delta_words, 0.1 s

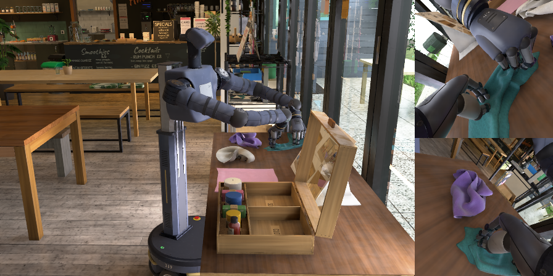R 351 723 2170, 1 100 1, -25 0 97, 0, tips 15 39 126, 25 50 126, 7 53 127, -9 40 60, -21 40 55. L 482 724 2212, 0 100 0, -4 0 100, 6, tips 15 -36 124, 24 -57 125, 6 -57 125, -10 -40 65, -22 -39 59. Base. Camera 743, 0 30 95, 100 2 0

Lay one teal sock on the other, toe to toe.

R right 0 open 1t502522491i496490496m499489494r500501498l500500498 L right 0 open 1t500500500i500499500m500500500r500500500l500500500
